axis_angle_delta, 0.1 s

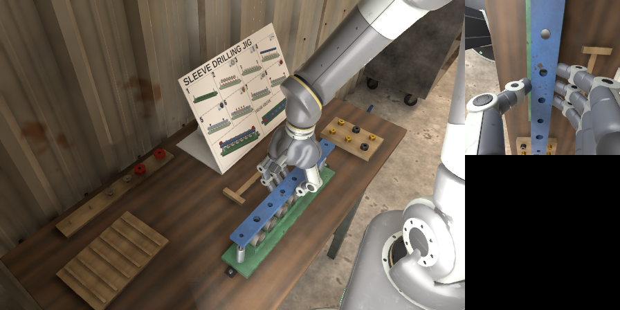R 356 -168 123, 0 0 -100, 98 -20 0, 33, tips 0 -29 175, 30 27 178, 0 27 178, -30 27 178. Base. Camera 217 410 816, 32 -62 -72, -88 -47 2

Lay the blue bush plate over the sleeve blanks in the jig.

position: 0.0 0.0 -0.5; gripper: 1.8; thumb: 0.0 1.8 -0.6; index: 0.0 -1.1 -0.3; middle: 0.0 -0.9 -0.2; ring: 0.0 -1.0 -0.3
base: 0.0 0.0 0.0
